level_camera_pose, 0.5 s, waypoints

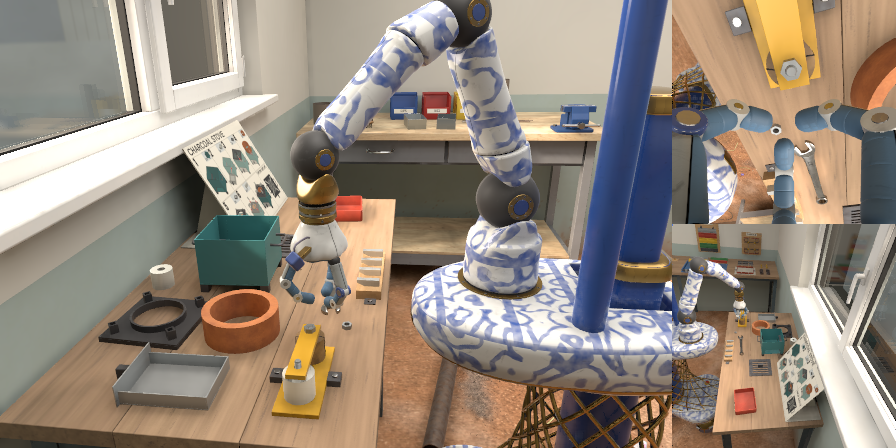R -34 426 751, 1 100 0, -62 0 78, 23, tips 0 -19 132, 17 9 132, -17 10 132. Base. Camera 523, -1 36 93, 100 2 0
R491607438501600500438500578023t500500500i500500500m500500500 B500500500

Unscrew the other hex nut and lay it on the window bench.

R486610430500600500511500599023i499499500
